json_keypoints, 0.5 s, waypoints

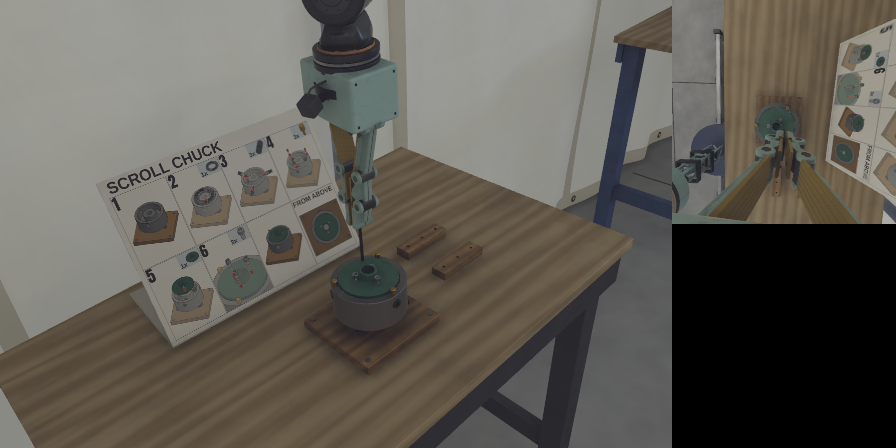R 394 -609 1080, 0 0 -100, -10 -99 0, 4. Camera 922 -4 1597, -52 -65 -56, -75 66 -8
{"arm": {"points": [394.1, -609.2, 1199.5, 395.0, -597.1, 1079.6, 392.6, -620.5, 1079.5]}}

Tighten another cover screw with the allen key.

{"arm": {"points": [418.4, -599.9, 1199.4, 416.2, -589.7, 1079.5, 420.6, -609.2, 1079.4]}}
